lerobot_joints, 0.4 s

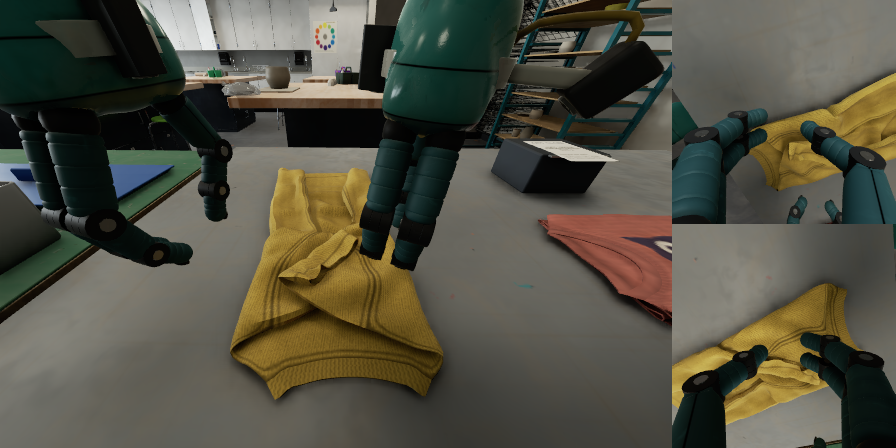R joints 118 50 -99 128 88 -63 -55, 350 -52 81, 6 5 -100, -92 38 -3, 32, tips 0 -25 145, 12 25 147, -12 24 147. L joints 118 64 -103 136 -93 62 77, 344 121 91, 6 -7 -100, 94 -33 8, 33, tips 0 26 145, 12 -24 147, -12 -25 147. Torso joints 441. Base. Head 0 35. Camera 192 0 197, 82 0 -57, 0 -100 0
{"right_j1.pos": 117.6, "right_j2.pos": 49.7, "right_j3.pos": -99.0, "right_j4.pos": 128.2, "right_j5.pos": 87.6, "right_j6.pos": -63.4, "right_j7.pos": -55.0, "right_grip.pos": 26, "right_thumb_x.pos": 0.0, "right_thumb_y.pos": -25.0, "right_thumb_z.pos": 145.1, "right_index_x.pos": 11.5, "right_index_y.pos": 24.5, "right_index_z.pos": 146.8, "right_middle_x.pos": -11.5, "right_middle_y.pos": 24.2, "right_middle_z.pos": 146.7, "left_j1.pos": 118.3, "left_j2.pos": 64.0, "left_j3.pos": -102.6, "left_j4.pos": 136.3, "left_j5.pos": -93.5, "left_j6.pos": 61.7, "left_j7.pos": 76.5, "left_grip.pos": 26, "left_thumb_x.pos": 0.0, "left_thumb_y.pos": 25.6, "left_thumb_z.pos": 145.5, "left_index_x.pos": 11.5, "left_index_y.pos": -24.4, "left_index_z.pos": 146.7, "left_middle_x.pos": -11.5, "left_middle_y.pos": -24.7, "left_middle_z.pos": 146.6, "t1.pos": 441.3, "forward.pos": 0.0, "left.pos": 0.0, "turn_left.pos": 0.0, "pan.pos": 0.0, "tilt.pos": 35.0}

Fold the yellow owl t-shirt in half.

{"right_j1.pos": 117.2, "right_j2.pos": 50.8, "right_j3.pos": -100.0, "right_j4.pos": 134.9, "right_j5.pos": 83.4, "right_j6.pos": -62.8, "right_j7.pos": -63.6, "right_grip.pos": 26, "right_thumb_x.pos": 0.0, "right_thumb_y.pos": -25.3, "right_thumb_z.pos": 145.2, "right_index_x.pos": 11.5, "right_index_y.pos": 24.3, "right_index_z.pos": 146.9, "right_middle_x.pos": -11.5, "right_middle_y.pos": 24.8, "right_middle_z.pos": 146.8, "left_j1.pos": 117.1, "left_j2.pos": 58.9, "left_j3.pos": -103.6, "left_j4.pos": 139.2, "left_j5.pos": -99.2, "left_j6.pos": 60.8, "left_j7.pos": 90.2, "left_grip.pos": 26, "left_thumb_x.pos": 0.0, "left_thumb_y.pos": 25.2, "left_thumb_z.pos": 145.4, "left_index_x.pos": 11.5, "left_index_y.pos": -25.0, "left_index_z.pos": 146.7, "left_middle_x.pos": -11.5, "left_middle_y.pos": -24.8, "left_middle_z.pos": 146.5, "t1.pos": 442.8, "forward.pos": 0.0, "left.pos": -0.1, "turn_left.pos": 0.0, "pan.pos": 0.1, "tilt.pos": 35.0}
